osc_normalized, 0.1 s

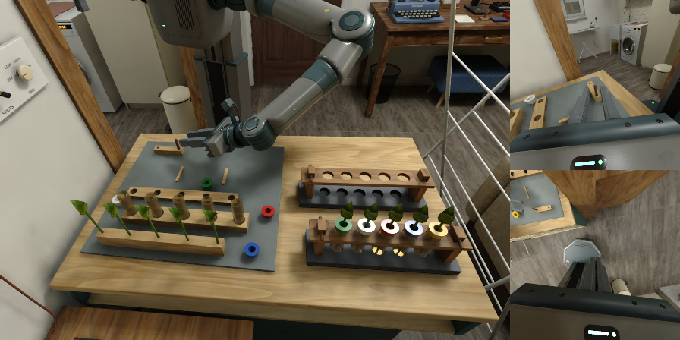R 373 -142 1259, 0 0 -100, 0 -100 0, 2. L 499 254 963, 0 -94 -35, -100 0 -1, 26. Base. Camera 998 744 1485, -62 -33 -71, -43 90 -5

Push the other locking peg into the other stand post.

[0.000, 0.000, 0.000, 0.000, 0.000, 0.000, 0.91, 0.000, 0.000, 0.000, 0.000, 0.000, 0.000, 0.59, 0.000, 0.000, 0.000]
